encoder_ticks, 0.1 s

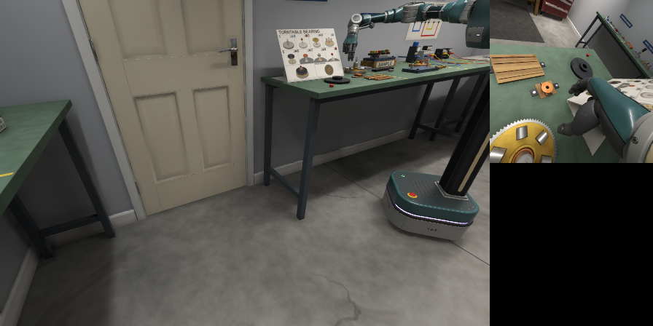R joints 96 55 -104 71 132 -73 -73, 574 -261 952, -6 1 -100, 14 99 0, 74, tips 15 3 125, 24 90 126, 7 94 125, -10 40 66, -21 39 59. Torso joints 668. Base. Camera 701 1440 1100, 29 -82 -50, -95 -32 -2
3140,2671,870,2861,3555,1221,1215,74,15,3,125,24,90,126,7,94,125,-10,40,66,-21,39,59,668,0,0,2048

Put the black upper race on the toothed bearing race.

3137,2649,863,2935,3530,1326,1326,72,15,4,124,24,89,126,7,90,125,-10,40,65,-21,39,59,670,0,0,2048
